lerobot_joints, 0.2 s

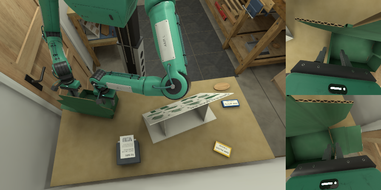R joints 7 29 -43 117 14 -87 41, 441 -146 100, 31 4 -95, 14 -99 0, 15. L joints 57 30 -101 113 41 -79 100, 419 82 109, 17 3 -98, 14 -99 0, 46. Torso joints 924. Base. Camera 668 437 876, -42 -20 -89, -33 94 -6
{"right_j1.pos": 7.4, "right_j2.pos": 28.7, "right_j3.pos": -43.4, "right_j4.pos": 116.5, "right_j5.pos": 14.0, "right_j6.pos": -86.6, "right_j7.pos": 41.4, "right_grip.pos": 14, "left_j1.pos": 56.8, "left_j2.pos": 30.4, "left_j3.pos": -101.4, "left_j4.pos": 113.4, "left_j5.pos": 41.2, "left_j6.pos": -79.5, "left_j7.pos": 100.2, "left_grip.pos": 42, "t1.pos": 923.7, "forward.pos": 0.0, "left.pos": 0.0, "turn_left.pos": 0.0}

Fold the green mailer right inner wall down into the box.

{"right_j1.pos": 7.4, "right_j2.pos": 28.7, "right_j3.pos": -43.5, "right_j4.pos": 116.4, "right_j5.pos": 14.0, "right_j6.pos": -86.6, "right_j7.pos": 41.4, "right_grip.pos": 14, "left_j1.pos": 55.6, "left_j2.pos": 30.6, "left_j3.pos": -101.8, "left_j4.pos": 111.7, "left_j5.pos": 40.4, "left_j6.pos": -77.8, "left_j7.pos": 99.4, "left_grip.pos": 42, "t1.pos": 923.9, "forward.pos": 0.1, "left.pos": 0.0, "turn_left.pos": 0.0}
